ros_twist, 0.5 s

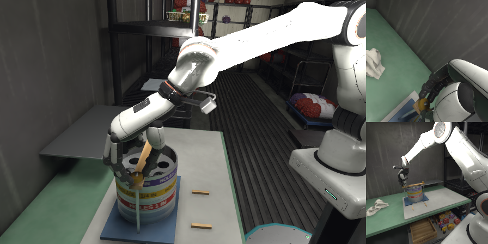R 806 100 231, 1 0 -100, 100 5 1, 21, tips 13 45 175, 35 85 177, 8 89 178, -14 61 79, -31 60 72. Base. Camera 817 531 571, -23 -87 -43, -97 23 6

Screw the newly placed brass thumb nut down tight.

twist: {linear: {x: 0.001, y: -0.001, z: 0.000}, angular: {x: 0.00, y: 0.00, z: 0.00}}
gripper: {position: 0.040}
thumb: {thumb_x: 0.011, thumb_y: -0.019, thumb_z: 0.003}
index: {index_x: -0.001, index_y: 0.032, index_z: 0.002}
middle: {middle_x: 0.000, middle_y: 0.017, middle_z: 0.000}
ring: {ring_x: 0.000, ring_y: -0.008, ring_z: 0.015}
little: {little_x: 0.002, little_y: -0.006, little_z: 0.011}
cmd_vel: {linear: {x: 0.000, y: 0.000}, angular: {z: -0.002}}
